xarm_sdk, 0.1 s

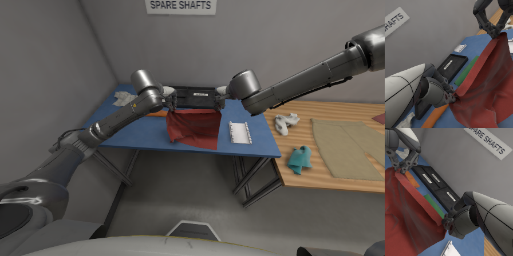R 642 -76 220, 9 -1 -100, 94 34 8, 0, tips 18 47 131, 26 52 135, 5 49 135, -12 51 131. L 643 156 205, 9 0 -100, -93 35 -8, 0, tips 17 -42 135, 25 -55 136, 8 -54 135, -11 -52 132. Base. Head 5 48. Camera 135 7 630, 66 6 -75, 9 -100 0
right.set_servo_cartesian([642.2, -76.2, 219.8, 175.3, 2.0, 109.7])
right.set_gripper_position(0)
right.move_thumb(18.2, 46.7, 131.1)
right.move_index(25.6, 51.9, 135.0)
right.move_middle(5.3, 49.0, 134.6)
right.move_ring(-11.6, 51.5, 130.9)
left.set_servo_cartesian([643.4, 155.8, 204.8, -175.4, 1.9, -110.2])
left.set_gripper_position(0)
left.move_thumb(17.0, -42.1, 135.3)
left.move_index(25.4, -54.6, 135.9)
left.move_middle(7.9, -54.4, 134.7)
left.move_ring(-11.2, -51.7, 131.6)
base.move(0.0, 0.0, 0.0)
head.move(5.0, 48.0)

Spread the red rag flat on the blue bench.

right.set_servo_cartesian([658.4, -76.7, 204.9, 175.3, 2.1, 109.6])
right.move_thumb(21.0, 74.8, 115.1)
right.move_index(18.1, 29.7, 123.0)
right.move_middle(4.7, 38.9, 127.8)
left.set_servo_cartesian([659.1, 156.2, 190.8, -175.0, 2.0, -110.1])
left.set_gripper_position(3)
left.move_thumb(23.1, -86.1, 111.2)
left.move_index(19.0, -31.2, 123.9)
left.move_middle(5.6, -43.9, 128.7)
left.move_ring(-11.2, -52.3, 131.6)
